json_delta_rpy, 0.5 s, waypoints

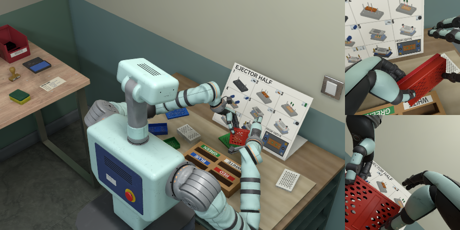R 519 -106 225, 65 35 -67, 62 26 74, 81, tips 13 -10 103, 18 88 104, 4 88 105. L 488 -28 197, -24 -61 -75, -90 -15 41, 18, tips 14 -23 105, 17 -54 106, 3 -53 105. Base. Camera -638 -813 1353, 55 56 -62, 70 -71 -2

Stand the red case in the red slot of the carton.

{"right": {"position": {"x": 16.5, "y": -27.5, "z": -30.4}, "rotation": {"roll": 2.5, "pitch": 10.4, "yaw": -18.5}, "thumb": {"thumb_x": -0.2, "thumb_y": 0.9, "thumb_z": 0.3}, "index": {"index_x": 0.1, "index_y": 0.1, "index_z": 0.0}, "middle": {"middle_x": 0.1, "middle_y": 0.2, "middle_z": 0.0}}, "left": {"position": {"x": -96.8, "y": 0.7, "z": -25.8}, "rotation": {"roll": 10.0, "pitch": -16.8, "yaw": -9.6}, "grip": 0.04, "thumb": {"thumb_x": -2.1, "thumb_y": -19.4, "thumb_z": -6.4}, "index": {"index_x": -0.4, "index_y": 13.6, "index_z": -4.4}, "middle": {"middle_x": 0.5, "middle_y": 3.7, "middle_z": -1.9}}, "base": {"forward": 0.0, "left": 0.1, "turn_left": 0.0}}
